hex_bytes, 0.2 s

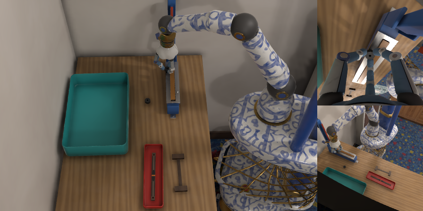R 13 1359 1221, -1 100 0, 100 1 -8, 19, tips 0 -17 147, 15 8 146, -16 10 147. Camera 1448, -1 80 60, 100 2 0

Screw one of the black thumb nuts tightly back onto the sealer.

7FF8037FB8027FF6CFDA68007DD80882680780D7D781B80E
